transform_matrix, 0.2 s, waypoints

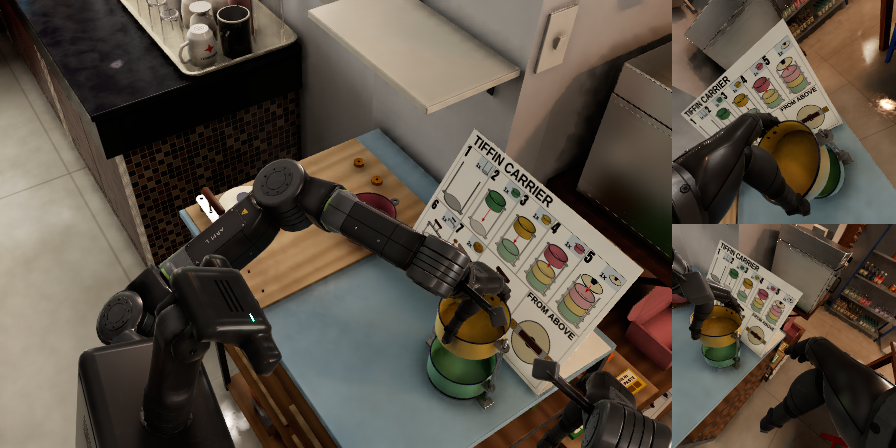R 585 -228 256, -11 27 -96, 92 39 0, 96, tips 15 -12 123, 21 106 124, 4 106 125, -13 107 122, -28 104 102. L 605 2 176, 0 -1 -100, -97 -24 0, 96, tips 16 19 120, 22 -111 120, 4 -109 125, -12 -105 122, -28 -104 102. Base. Camera 111 -484 1088, 30 62 -73, 90 -43 1
right matrix: -0.379 0.919 -0.112 0.585 0.879 0.395 0.269 -0.228 0.291 0.003 -0.957 0.256; gripper: 0.096; thumb: 0.015 -0.012 0.123; index: 0.021 0.106 0.124; middle: 0.004 0.106 0.125; ring: -0.013 0.107 0.122; little: -0.028 0.104 0.102
left matrix: 0.242 -0.970 -0.003 0.605 -0.970 -0.242 -0.006 0.002 0.005 0.004 -1.000 0.176; gripper: 0.096; thumb: 0.016 0.019 0.120; index: 0.022 -0.111 0.120; middle: 0.004 -0.109 0.125; ring: -0.012 -0.105 0.122; little: -0.028 -0.104 0.102
base: 0.000 0.000 0.000

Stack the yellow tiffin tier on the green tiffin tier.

right matrix: -0.378 0.919 -0.112 0.585 0.879 0.395 0.268 -0.228 0.290 0.003 -0.957 0.256
left matrix: 0.242 -0.970 -0.002 0.606 -0.970 -0.242 -0.006 0.001 0.005 0.004 -1.000 0.176; thumb: 0.012 -0.001 0.124; index: 0.019 -0.091 0.125; middle: 0.006 -0.090 0.126; ring: -0.011 -0.098 0.124; little: -0.028 -0.105 0.102
